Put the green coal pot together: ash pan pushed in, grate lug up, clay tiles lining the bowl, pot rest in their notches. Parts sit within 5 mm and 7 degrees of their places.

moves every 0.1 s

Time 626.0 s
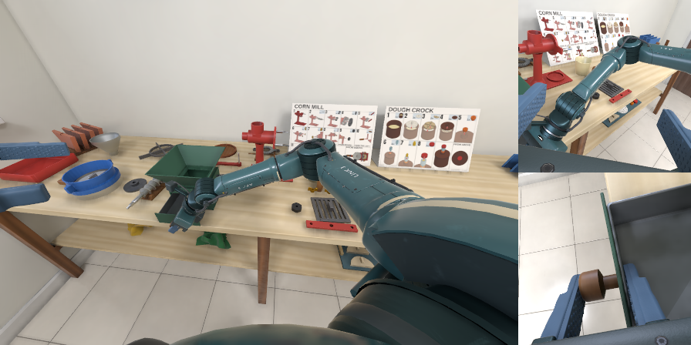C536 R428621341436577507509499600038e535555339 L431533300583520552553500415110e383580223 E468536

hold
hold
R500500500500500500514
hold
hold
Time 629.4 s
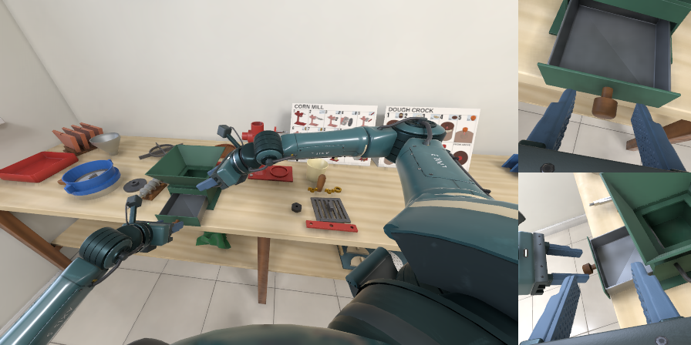C536 R461577345421558519525502597052e579540332 L431616339508566575599500489056e399596229 E468536

L502512516
L502504521
L502500525
L503499528
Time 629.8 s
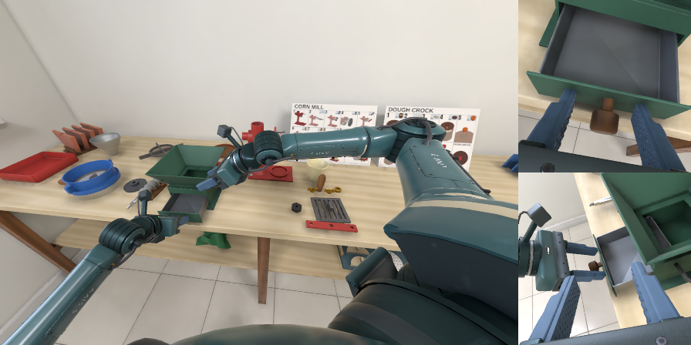C536 R461577345421558519525502597052e579540332 L432618348508566575599500489056e402596235 E468536

L503499530
L503499531
L502499530
L502499526
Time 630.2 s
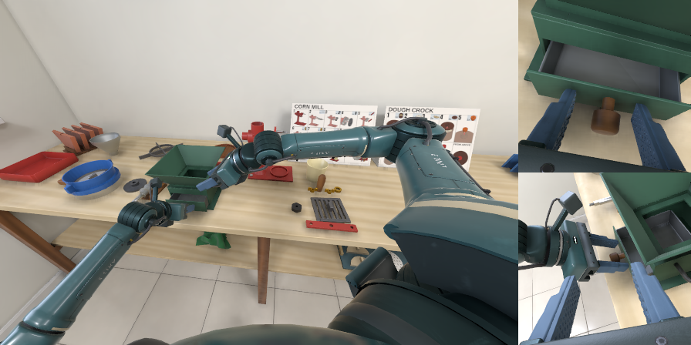C536 R461577345421558519525502597052e579540332 L433618361508566575599500489056e408592246 E468536

L502499520
L501500511500499500500
hold
hold
hold
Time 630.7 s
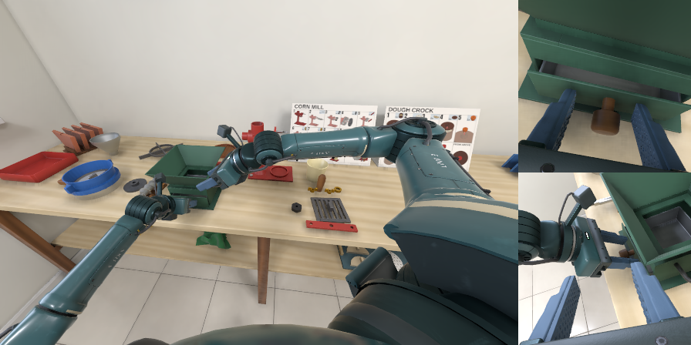C536 R461577345421558519525502597052e579540332 L434618365507566575599500490056e410590251 E468536

hold
L500500501
L500500503
L501500504
L501500504
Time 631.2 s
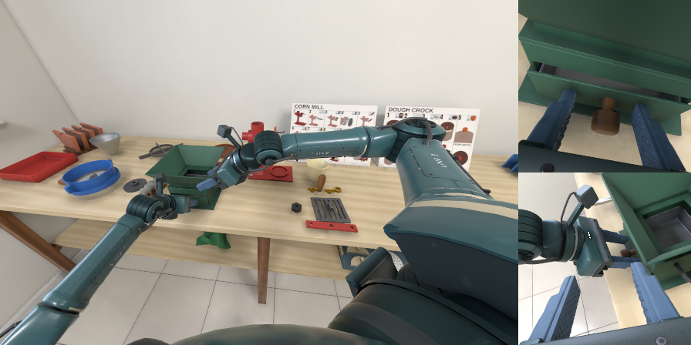C536 R461577345421558519525502597052e579540332 L434618366507566575599500490056e411589251 E468536

L500500504
L500500504
L500500504
L500500504
